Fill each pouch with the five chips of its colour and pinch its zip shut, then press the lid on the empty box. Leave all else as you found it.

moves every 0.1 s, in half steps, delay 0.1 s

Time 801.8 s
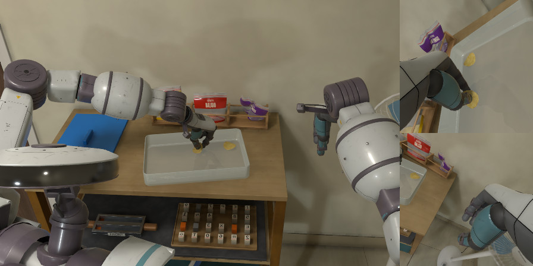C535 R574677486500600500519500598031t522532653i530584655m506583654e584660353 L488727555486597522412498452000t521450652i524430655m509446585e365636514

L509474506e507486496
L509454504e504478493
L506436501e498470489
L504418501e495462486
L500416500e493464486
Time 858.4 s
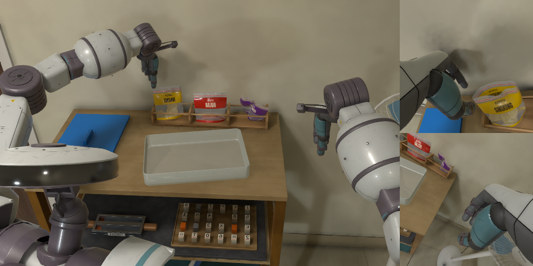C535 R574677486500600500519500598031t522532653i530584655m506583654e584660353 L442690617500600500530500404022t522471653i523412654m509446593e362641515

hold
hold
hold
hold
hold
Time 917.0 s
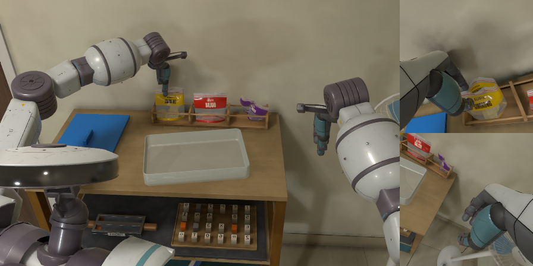C535 R574677486500600500519500598031t522532653i530584655m506583654e584660353 L454700615500600495513495401007t522462653i524424655m508446593e368647517

Lt500497500i500505500
Lt500497500i501505500
Lt500497500i501505500
Lt500497500i501505500
Lt500496501i501505500
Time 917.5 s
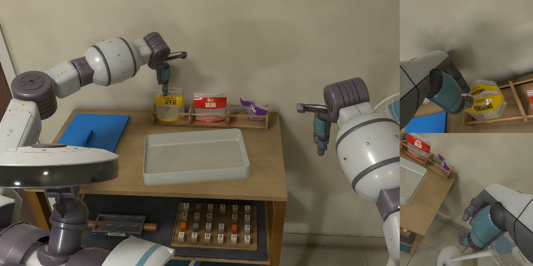C535 R574677486500600500519500598031t522532653i530584655m506583654e584660353 L455700615500600495513495401000t522458653i525431655m508446593e368647517

Li500505499
Lt499495500i500506499
Lt500493499
Lt500492499
hold
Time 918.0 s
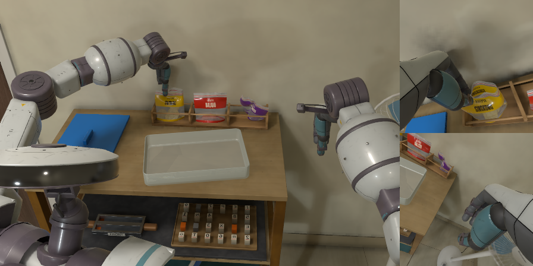C535 R574677486500600500519500598031t522532653i530584655m506583654e584660353 L455700615500600495513495401000t521456654i525435655m508446593e368647517

Lt501489497i502509497m501500497
Lt501485495i502513495m501501496
Lt501484495m500500496
Li502513496m500500496
Lm500500496
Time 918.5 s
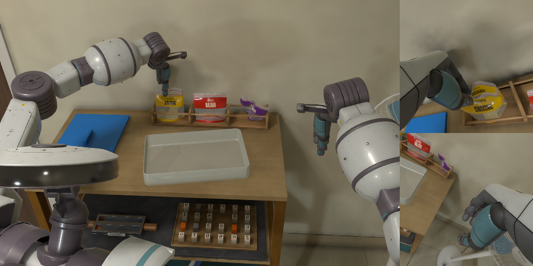C535 R574677486500600500519500598031t522532653i530584655m506583654e584660353 L455700615500600495513495401000t521456655i525436655m509446589e368647517

Lm500500496
Lm500500496
Lm500500496
Lm500500496
hold
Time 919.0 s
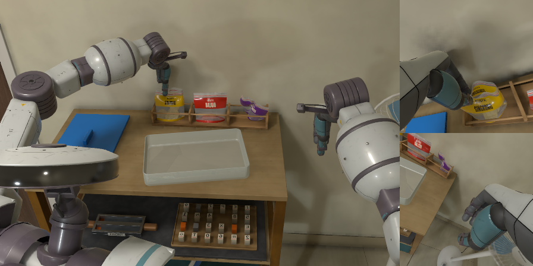C535 R574677486500600500519500598031t522532653i530584655m506583654e584660353 L455700615500600495513495401000t521455655i525435655m509446582e368647517

Lm500499498
Lm500498498
hold
hold
hold
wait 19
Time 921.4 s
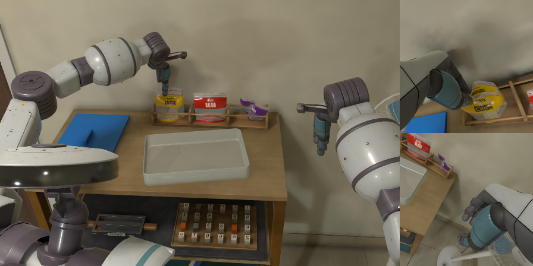C535 R574677486500600500519500598031t522532653i530584655m506583654e584660353 L455700615500600495513495401000t520454654i525435655m509444579e368647517

hold
hold
hold
hold
hold
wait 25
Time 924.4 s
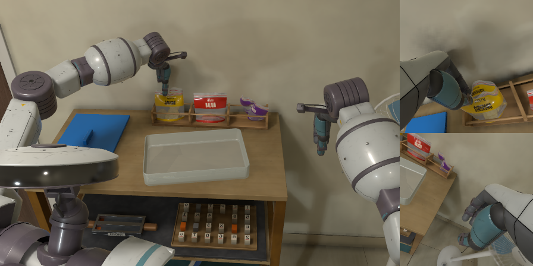C535 R574677486500600500519500598031t522532653i530584655m506583654e584660353 L455700615500600495513495401000t520455654i525435655m509444579e368647517

hold
hold
hold
hold
hold
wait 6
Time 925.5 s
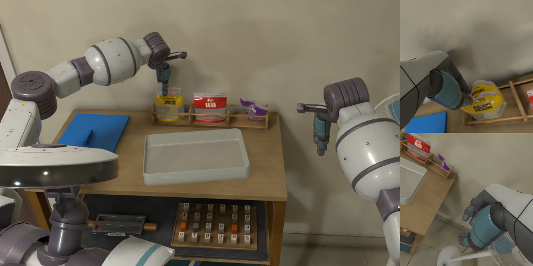C535 R574677486500600500519500598031t522532653i530584655m506583654e584660353 L455700615500600495513495401000t520455654i525435655m509444579e368647517

hold
hold
hold
hold
hold
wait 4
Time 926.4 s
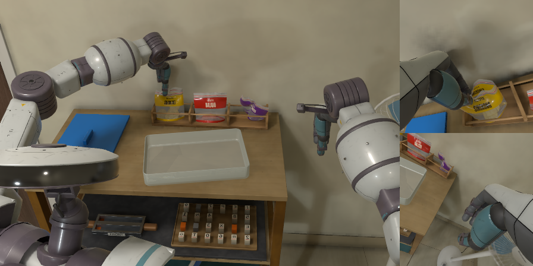C535 R574677486500600500519500598031t522532653i530584655m506583654e584660353 L455700615500600495513495401000t520455654i525435655m509444579e368647517

hold
hold
hold
hold
hold
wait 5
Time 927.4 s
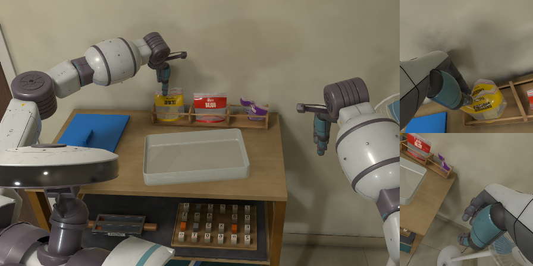C535 R574677486500600500519500598031t522532653i530584655m506583654e584660353 L455700615500600495513495401000t520454654i525435655m509444579e368647517

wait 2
Lt503489497i502509497m500501502
Lt502501498i499494500m500501507
Lt502512499i497483500m500503510
Lt502515499i497479500m500501510
Li498485499m500500504
Li499494499m500500503
